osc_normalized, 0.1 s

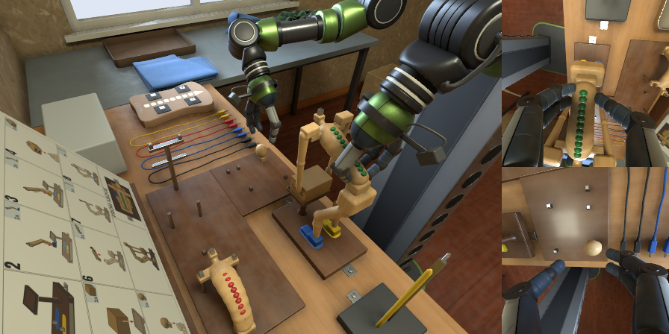R 382 -171 97, -3 17 -98, 14 -97 -18, 59, tips 0 -39 145, 12 38 146, -12 38 146. L 367 143 231, -7 -15 -99, 99 10 -9, 27, tips 0 21 143, 12 -21 145, -12 -25 146. Base. Camera 669 382 558, -30 -66 -69, -92 40 2

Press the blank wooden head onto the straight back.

[0.002, -0.009, -0.026, 0.003, 0.004, 0.000, 0.05, 0.000, 0.000, 0.000, 0.000, 0.000, 0.000, 0.000, 0.000, 0.000, 0.000, 0.000, 0.000, 0.000, 0.000, 0.000, 0.81, 0.000, 0.000, 0.000, 0.000, 0.000, 0.000, 0.000, 0.000, 0.000, 0.000, 0.000, 0.000]
